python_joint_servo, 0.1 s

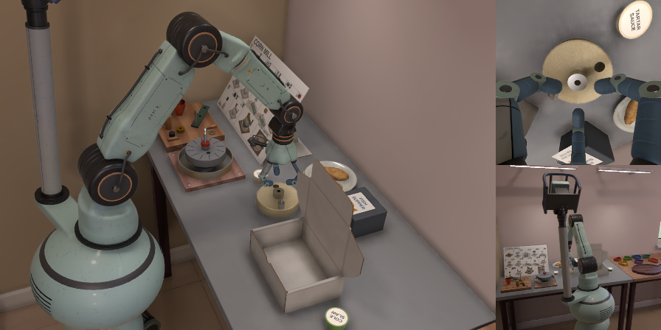R joints 14 26 107 3 41 -12, 453 -117 85, -1 0 -100, 100 -8 -1, 46, tips 0 -32 133, 27 15 133, -26 15 132. Torso joints 292. Base. Camera -474 -962 1082, 55 58 -60, 74 -67 3
arm.servo_j([0.248, 0.454, 1.860, 0.048, 0.719, -0.201])
arm.gripper.move(0.046)
arm.move_thumb(0.000, -0.032, 0.133)
arm.move_index(0.027, 0.015, 0.133)
arm.move_middle(-0.026, 0.015, 0.132)
torso.move(0.292)
base.move(0.000, 0.000, 0.000)

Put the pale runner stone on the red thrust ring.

arm.servo_j([0.254, 0.458, 1.862, 0.039, 0.708, -0.194])
arm.move_thumb(0.000, -0.031, 0.132)
arm.move_middle(-0.027, 0.015, 0.132)
